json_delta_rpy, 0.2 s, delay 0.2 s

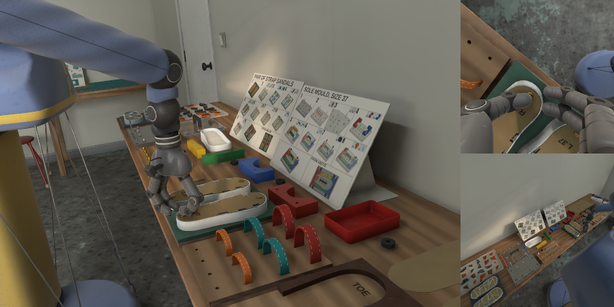R 560 -499 30, -1 -1 -100, -79 61 0, 18, tips 0 -21 157, 15 20 160, -15 20 160. Base. Camera 672 -1404 474, 3 95 -32, 99 -7 -9

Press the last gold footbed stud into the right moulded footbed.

{"arm": {"position": {"x": 2.0, "y": -0.5, "z": 5.0}, "rotation": {"roll": -0.2, "pitch": -0.4, "yaw": 0.0}, "thumb": {"thumb_x": 0.0, "thumb_y": 0.4, "thumb_z": 0.9}}}
